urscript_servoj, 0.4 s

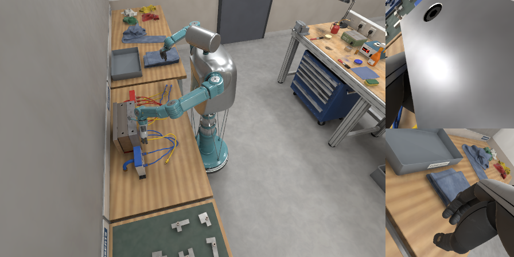R joints 89 108 -92 141 50 -93 103, 274 -504 237, 0 0 -100, 35 -94 0, 28, tips 15 26 124, 21 68 125, 4 68 125. L joints 85 22 -110 63 71 -85 143, 561 249 83, 8 -15 -99, 5 -99 16, 25, tips 15 -27 124, 22 -67 125, 4 -67 125. Torso joints 403. Base. Camera 426 1255 1305, -14 -63 -76, -97 24 -2
servoj([1.5519, 1.8901, -1.5973, 2.4543, 0.8785, -1.6313, 1.7923]) # right
rq_move(181) # right
set_thumb([0.015, 0.026, 0.124]) # right
set_index([0.021, 0.068, 0.125]) # right
set_middle([0.004, 0.068, 0.125]) # right
servoj([1.4868, 0.3767, -1.9152, 1.1075, 1.2454, -1.4836, 2.4880]) # left
rq_move(189) # left
set_thumb([0.015, -0.027, 0.124]) # left
set_index([0.022, -0.067, 0.125]) # left
set_middle([0.004, -0.067, 0.125]) # left
set_torso([0.403])
set_base([0.000, 0.000, 0.0000])

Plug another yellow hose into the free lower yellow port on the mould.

servoj([1.5530, 1.8908, -1.5955, 2.4553, 0.8801, -1.6329, 1.7912]) # right
set_index([0.021, 0.069, 0.125]) # right
servoj([1.5158, 0.4359, -1.9713, 1.2496, 1.2170, -1.4439, 2.5629]) # left
rq_move(192) # left
set_thumb([0.015, -0.028, 0.124]) # left
set_index([0.022, -0.067, 0.126]) # left
set_middle([0.004, -0.066, 0.125]) # left
set_base([0.000, 0.000, 0.0003])
